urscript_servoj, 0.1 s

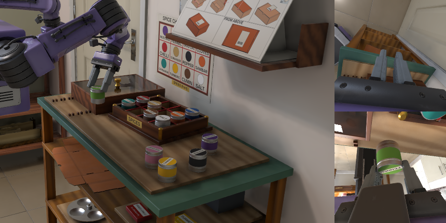R joints 117 7 56 80 3 -118 72, 421 -46 976, -51 -20 -84, 38 -93 0, 49. L joints 155 74 28 113 -56 -95 -26, 479 395 1004, 19 7 -98, 98 8 20, 18. Torso joints 728. Base. Camera -349 -1414 1466, 59 73 -35, 79 -61 5
servoj([2.0407, 0.1251, 0.9696, 1.3946, 0.0458, -2.0563, 1.2648]) # right
rq_move(121) # right
servoj([2.7121, 1.2848, 0.4931, 1.9659, -0.9776, -1.6530, -0.4457]) # left
rq_move(206) # left
set_torso([0.728])
set_base([0.000, 0.000, 0.0000])

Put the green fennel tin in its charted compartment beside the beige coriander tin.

servoj([2.0066, 0.0597, 1.0280, 1.2597, -0.0411, -2.3351, 0.9778]) # right
rq_move(146) # right
servoj([2.7101, 1.2837, 0.4931, 1.9657, -0.9789, -1.6505, -0.4461]) # left
set_base([0.000, 0.000, 0.0005])
